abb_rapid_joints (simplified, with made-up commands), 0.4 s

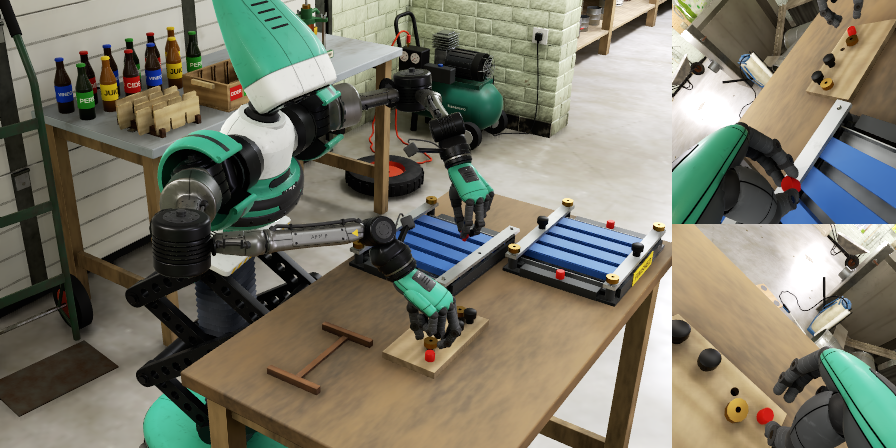R joints 120 67 -107 114 65 -61 55, 575 -246 63, 0 1 -100, 100 0 0, 28, tips 15 25 124, 23 69 126, 6 68 125, -10 41 66, -21 39 59. L joints 109 61 -88 122 78 -59 27, 513 115 96, 3 -1 -100, -79 61 -3, 8, tips 15 -35 124, 25 -57 125, 6 -58 125, -10 -43 56, -22 -42 51. Torso joints 146. Base. Camera 994 -1469 940, -40 80 -45, 90 44 0
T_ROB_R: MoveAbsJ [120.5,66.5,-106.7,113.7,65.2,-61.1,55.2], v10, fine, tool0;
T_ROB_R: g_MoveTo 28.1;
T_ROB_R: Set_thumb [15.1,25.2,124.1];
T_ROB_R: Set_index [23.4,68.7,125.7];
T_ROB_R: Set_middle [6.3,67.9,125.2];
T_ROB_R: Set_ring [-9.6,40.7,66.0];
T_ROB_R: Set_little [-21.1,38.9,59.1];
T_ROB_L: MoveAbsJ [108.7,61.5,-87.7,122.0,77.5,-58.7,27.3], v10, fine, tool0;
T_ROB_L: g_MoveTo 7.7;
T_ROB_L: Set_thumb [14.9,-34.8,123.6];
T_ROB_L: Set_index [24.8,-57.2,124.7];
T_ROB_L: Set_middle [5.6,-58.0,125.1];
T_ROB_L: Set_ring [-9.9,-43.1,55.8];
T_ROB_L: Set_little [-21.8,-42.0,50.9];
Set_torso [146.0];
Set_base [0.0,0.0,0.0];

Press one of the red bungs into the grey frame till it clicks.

T_ROB_R: MoveAbsJ [120.5,66.5,-106.7,113.8,65.1,-61.1,55.2], v10, fine, tool0;
T_ROB_R: g_MoveTo 27.9;
T_ROB_R: Set_thumb [15.3,25.8,124.8];
T_ROB_R: Set_middle [6.3,68.7,125.9];
T_ROB_R: Set_ring [-9.7,40.1,65.6];
T_ROB_R: Set_little [-20.9,38.8,59.0];
T_ROB_L: MoveAbsJ [105.9,80.2,-84.5,125.4,88.2,-57.0,8.7], v300, fine, tool0;
T_ROB_L: g_MoveTo 0.0;
T_ROB_L: Set_thumb [17.4,-60.2,112.9];
T_ROB_L: Set_index [21.5,-44.5,119.3];
T_ROB_L: Set_middle [5.2,-44.9,118.9];
T_ROB_L: Set_ring [-10.1,-43.3,55.6];
T_ROB_L: Set_little [-21.3,-41.3,51.3];
Set_base [0.1,0.0,0.0];
